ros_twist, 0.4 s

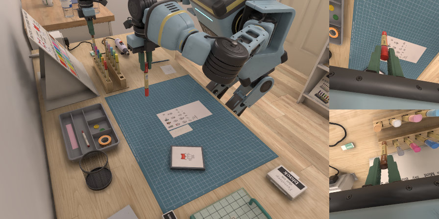R 649 -258 201, 0 1 -100, -15 99 1, 15. L 489 199 228, 0 0 -100, -97 -23 0, 15. Base. Camera 661 920 652, -25 -72 -65, -95 32 1

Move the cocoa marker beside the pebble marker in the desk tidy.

right_twist: {linear: {x: 0.012, y: 0.000, z: -0.002}, angular: {x: 0.00, y: 0.00, z: 0.00}}
right_gripper: {position: 0.000}
left_twist: {linear: {x: 0.000, y: 0.000, z: 0.000}, angular: {x: 0.00, y: 0.00, z: 0.00}}
left_gripper: {position: 0.000}
cmd_vel: {linear: {x: 0.000, y: 0.000}, angular: {z: 0.000}}
